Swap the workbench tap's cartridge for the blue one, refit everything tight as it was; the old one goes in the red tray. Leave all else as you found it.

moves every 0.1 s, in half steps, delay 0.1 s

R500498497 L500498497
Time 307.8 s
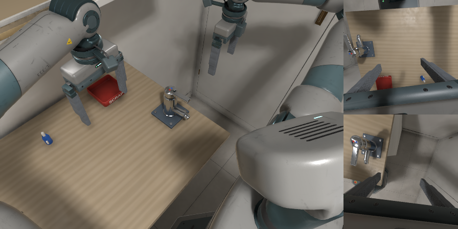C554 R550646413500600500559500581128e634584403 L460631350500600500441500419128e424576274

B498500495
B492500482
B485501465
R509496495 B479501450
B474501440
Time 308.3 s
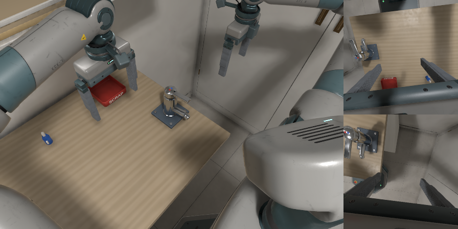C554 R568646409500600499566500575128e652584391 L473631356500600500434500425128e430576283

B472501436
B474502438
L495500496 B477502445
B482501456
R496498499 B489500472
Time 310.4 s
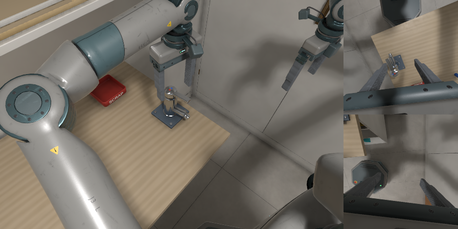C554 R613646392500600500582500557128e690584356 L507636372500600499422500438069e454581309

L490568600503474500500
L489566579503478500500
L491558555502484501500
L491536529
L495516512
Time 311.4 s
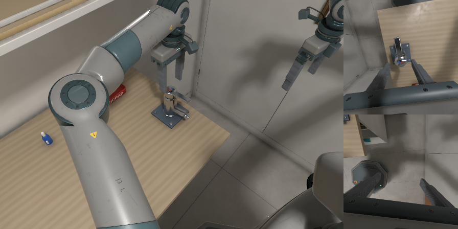C554 R613646392500600500582500557128e690584356 L505652391500600500433500426068e461591318

L499496494
hold
L499496494
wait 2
L498524499500498500500
L498550499
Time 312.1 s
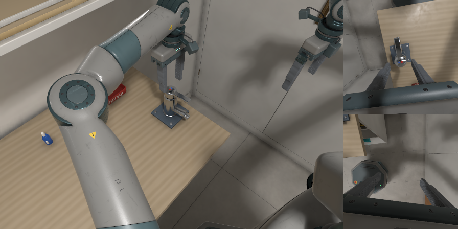C554 R613645392500600500582500557128e690584356 L505652391500600500433500425068e461591318

L498564499
L498556499e495530506
L500536497e497518503
Le502504501
hold
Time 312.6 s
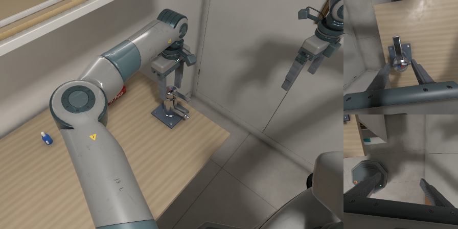C554 R613645392500600500582500557128e690584356 L504663391500600500434500425068e460596319

L500498497500500500460
L500498497500500500460
L500498497500500500460
L500498497501500498490
L500494497500500500490
L500474497500500500490
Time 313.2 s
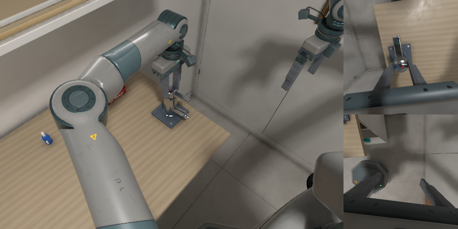C554 R613646392500600500582500557128e690584356 L505663391500600499434500425045e460596319

L498450496
L495432488
L489440475
L475474458
L461508440
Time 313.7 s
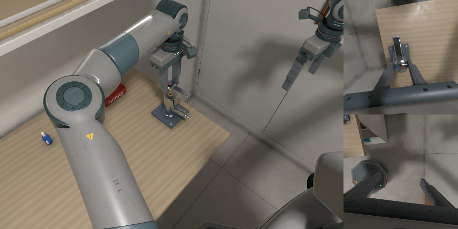C554 R613646392500600500582500557128e690584356 L503653388500600500434500425045e458590316

L453544425
L451570421
L456588428
L464600437
L470608445500500500500
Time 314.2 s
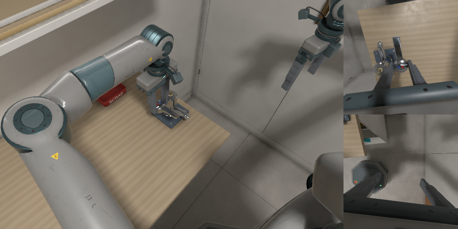C554 R613645392500600500582500557128e690584356 L493669373500600500434500425045e441598306

L474610453e458556476
L481600464
L486584473
L494562482
L496542492
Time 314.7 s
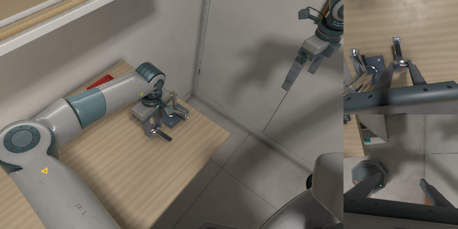C554 R613645392500600500582500557128e690584356 L489690366500600500434500425045e434608302

L498522496
hold
hold
L500502497500500500515
hold
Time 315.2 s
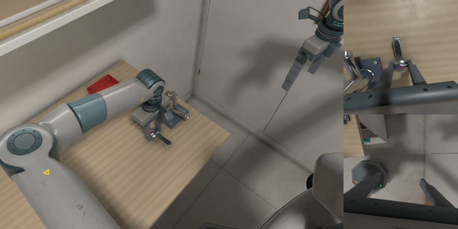C554 R613646392500600500582500557128e690584356 L489692366500600500434500425047e434610302

hold
hold
L500492497
L500468497
L501438498
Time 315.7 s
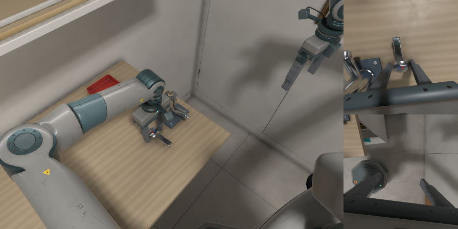C554 R613646392500600500582500557128e690584356 L489692365500600500434500425060e434610302

L515404504501502498500
L531384510500506500512
L549378522500512500500
L560386534500516500500e562436538
L562408556500520500500
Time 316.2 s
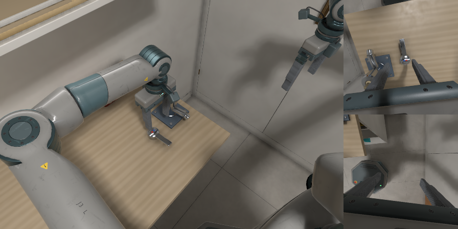C554 R613645392500600500582500557128e690584356 L496669369500600500430500429072e440597305

L557432578500520500500
L542470594500518500500
L525500598500516500500
L510536576
L502558545
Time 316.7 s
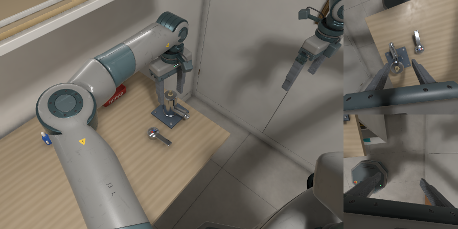C554 R613646393500600500582500557128e690584356 L505662388500600499421499439072e458596318

L496564517503502500500
L496554505
L497534500
hold
hold
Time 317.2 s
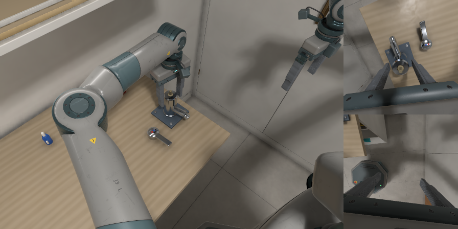C554 R613645392500600500582500557128e690584356 L504673391500600500420500439072e458603320

hold
hold
L500498497502500501460
L500498497502500501460
L500498497500500500460
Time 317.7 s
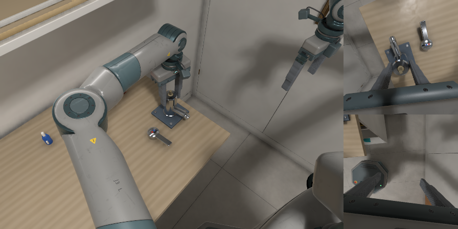C554 R613646392500600500582500557128e690584356 L504673391500600500420500439048e458603320

L500498497500500500490
L500494497500500500490
L500472497500500500490
L500444497
L500408497
L501400493
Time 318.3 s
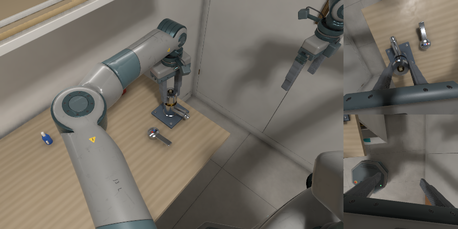C554 R613645392500600500582500557128e690584356 L504665391500600500420500439048e459599319

L505414481500502500500
L511440465500508500500
L521482440500514500500e478480479
L531518422500520500500
L536550408500526500500
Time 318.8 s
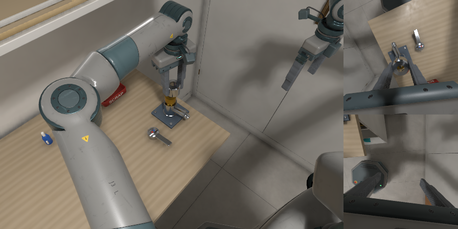C554 R613646392500600500582500557128e690584356 L508656383500600501416500445048e456592315

L541568407498530499500
L541582409498532499500
L542592418498532499500
L543598429498530499500
L542602439498526499500e499556514
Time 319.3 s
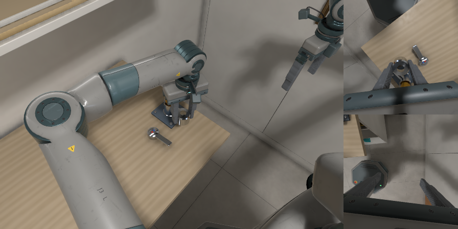C554 R613645392500600500582500557128e690584356 L517674365500600501406500466048e449600313

L537596455498520499500e509550518
L527582468500514500500e510546516
L515562481500508500500
L506542489
L501522496
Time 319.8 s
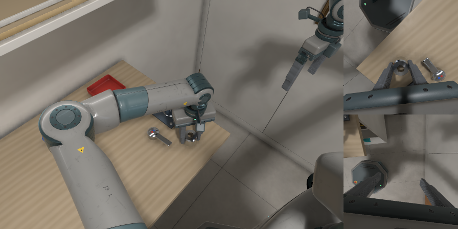C554 R613646392500600500582500557128e690584356 L523691358500600500403500476048e450610316

hold
hold
L500502497500500500516
hold
hold
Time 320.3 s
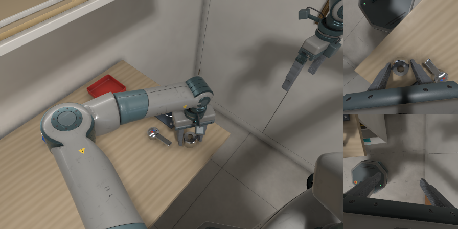C554 R613646392500600500582500557128e690584356 L523692358500600500403500476064e450611316

hold
L498492499
L498470499
L497444500
L492418509500502500500
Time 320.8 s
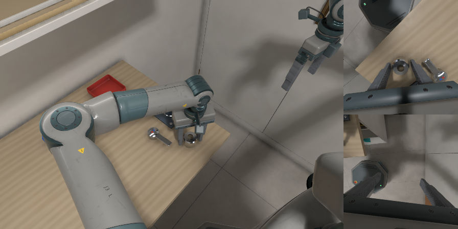C554 R613646392500600500582500557128e690584356 L523688358500600500403500476064e450608315

L483406524500506500497
L468406549500514500500
L454416571500520500500
L443426588500526500500
L438436597502530501500
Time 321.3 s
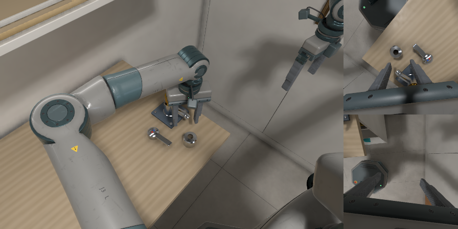C554 R613646392500600500582500557128e690584356 L515670370500600499401500487061e451600314

L442452600502530501500e532490518
L448470595502526501500
L462500578502520501500
L477528556502512501500
L489544530
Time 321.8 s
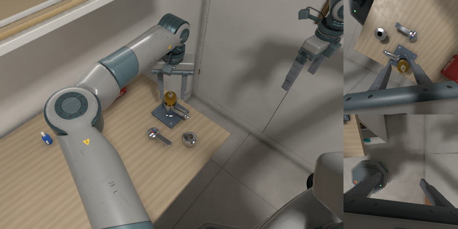C554 R613646392500600500582500557128e690584356 L505665389500600499400500505061e457601319

L495544512
L499528502
hold
hold
hold
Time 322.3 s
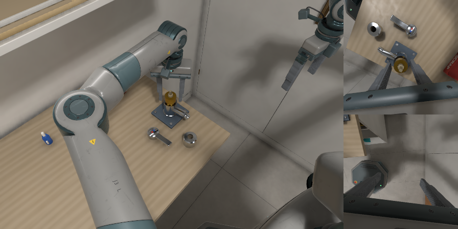C554 R613645392500600500582500557128e690584356 L505671391500600500400500506061e458604320

L500498497500502500460
L498498496500502500460
L501498496501500498460
hold
L501498496500492500500
L501500496500454500500
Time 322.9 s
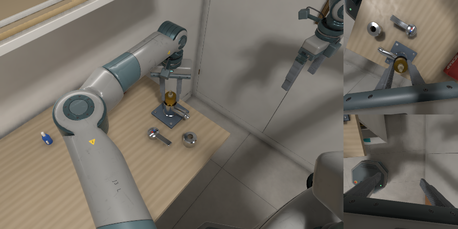C554 R613646392500600500582500557128e690584356 L505671391500600500400500505041e458604320

L501500496500410500500
L501500496500378500500
L501500496500366500500
L501500496500362500500e507480498
L501500496500362500500
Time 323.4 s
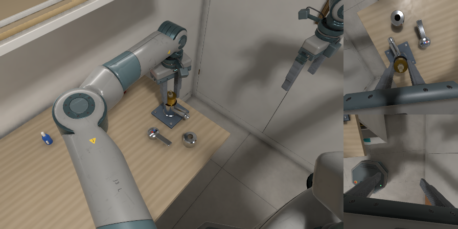C554 R613646392500600500582500557128e690584356 L504671391500600500429500429041e458602319

L501500496500364500500
L501500496500364500500
L501500496500364500500
L501500496500362500500
L501500496500362500500
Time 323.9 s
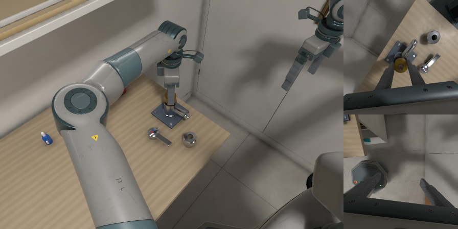C554 R613646392500600500582500557128e690584356 L504671391500600500525500403041e459597319

L501500496500362500500
L501500496500364500500e513476500
L501500496500364500500
L501500496500364500500
L501500496500362500500
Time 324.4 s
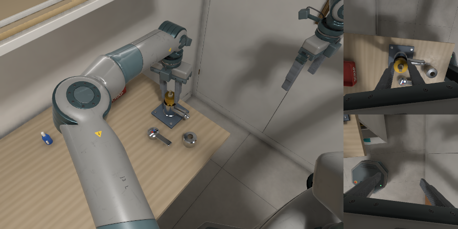C554 R613645392500600500582500557128e690584356 L504671391500600500596500473041e461592318

L501500496500362500500
L501500496500362500500
L500500497500364500500e523470501
L500498497500364500500
L500498497500364500500
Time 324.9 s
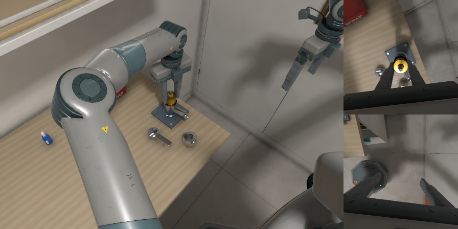C554 R613645392500600500582500557128e690584356 L505671391500600500572500569041e465585318

L500496497500362500500
L501494496500362500500
L501494496500364500500
L501492496500364500500
L501492496500370500500
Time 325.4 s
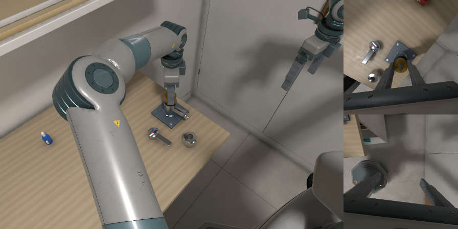C554 R613646393500600500582500557128e690584356 L505671391500600500477500597041e470578317

L499492494500408500500
hold
hold
hold
hold
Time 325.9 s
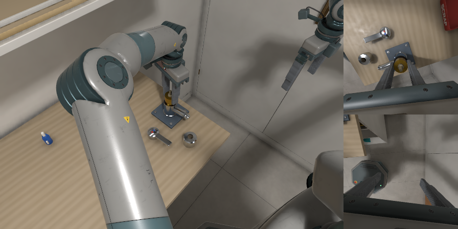C554 R613646393500600500582500557128e690584356 L505671391500600500440500580041e472575316

L501494496500500500513
hold
L500494497
hold
L498500499500508500500
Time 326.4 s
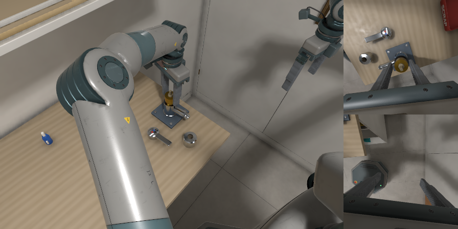C554 R613645392500600500582500557128e690584356 L505670391500600500440500580054e473575316

L500500497500548500500
L500500497500592500500
L498502496500622500500
L497502497500634500500
L500502497500636500500e479536506
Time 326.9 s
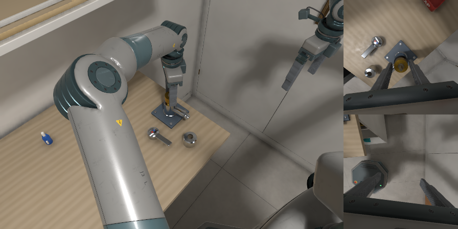C554 R613645392500600500582500557128e690584356 L505671391500600500500500600054e468580317

L500500497500636500500
L500498497500636500500
L500498497500638500500
L498498499501638498500
L500498497501638498500
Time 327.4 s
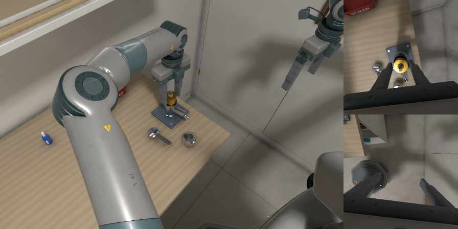C554 R613646392500600500582500557128e690584356 L505671391500600500587500550054e464588318

L500498497500636500500
L500498497502636501500
L500498497502638501500e493526505
L500500497500638500500
L500498497500638500500
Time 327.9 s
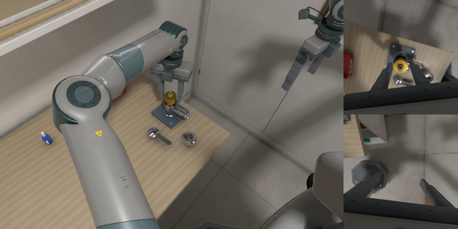C554 R613646392500600500582500557128e690584356 L505671391499600500587501450054e461594318

L500498497500636500500
L498498496500636500500
L500498497500638500500
L500498497500638500500e501518506
L500498497500638500500
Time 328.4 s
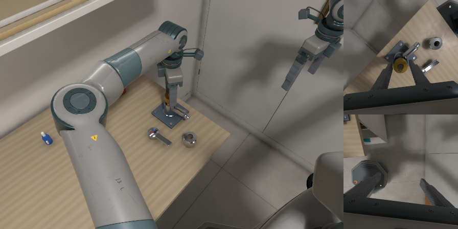C554 R613646392500600500582500557128e690584356 L505671391500600500500500400054e459599319

L500498497500636500500
L500498497500630500500
L500500497500590500500
L500498497500546500500
hold
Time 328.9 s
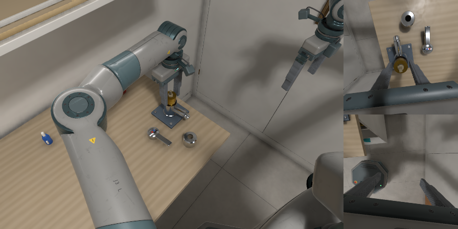C554 R613645392500600500582500557128e690584356 L505671391500600500428500431054e458602319

L500498497500504500460
L500498497500500500460
L500498497500500500460
L500498497500500500490
L500498497500492500490
L500498497500454500490
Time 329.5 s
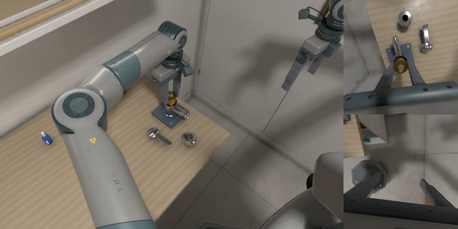C554 R613646392500600500582500557128e690584356 L505671391500600500427500432041e458602319

L500498497500408500500
L500498497500378500500
L498498496500366500500
L498498496500364500500e510478500
L498498496500362500500
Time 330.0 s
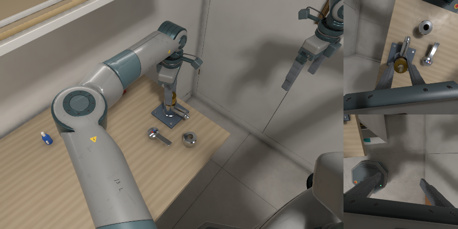C554 R613646392500600500582500557128e690584356 L505671391500600500493500400041e459599319

L498498496500362500500
L498498496500362500500
L498498496500362500500
L499498494500362500500
L499498494500362500500e516474500
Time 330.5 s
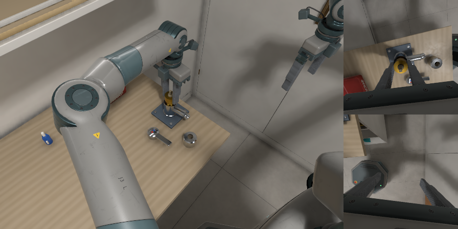C554 R613646392500600500582500557128e690584356 L505671391500600500583500444041e460594318

L499498494500364500500
L499498494500364500500
L499498494500362500500
L499496494500362500500
L501496496500362500500
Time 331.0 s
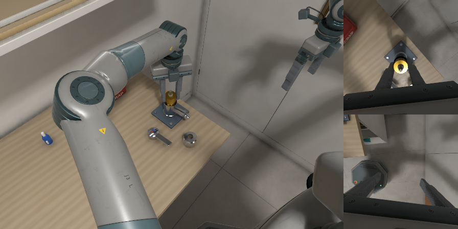C554 R613646392500600500582500557128e690584356 L504671391500600500590500543041e463588318

L501496496500362500500e524470499
L501494496500362500500
L501492496500362500500
L501490496500364500500
L501490496500364500500
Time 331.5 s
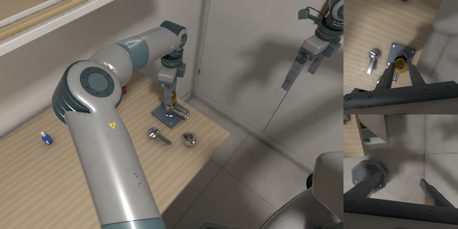C554 R613646392500600500582500557128e690584356 L504671391500600500507500600041e468580317

L501490496500370500500
L501490496500408500500e528474500
hold
hold
hold
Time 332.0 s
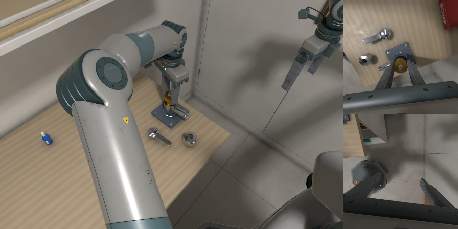C554 R613646393500600500582500557128e690584356 L504671391500600500441500581041e472575316

hold
L501490496500500500513
hold
hold
L498500499500500500500
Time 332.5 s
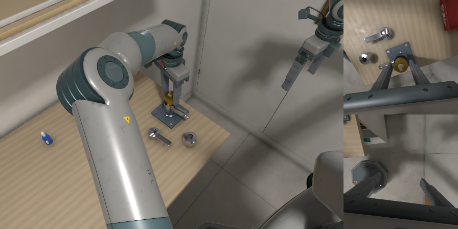C554 R613645392500600500582500557128e690584356 L505669391500600500440500580054e473575316

L498502499500508500500
L498502499500546500500
L498502496500590500500
L498502496500622500500
L500502497501634498500
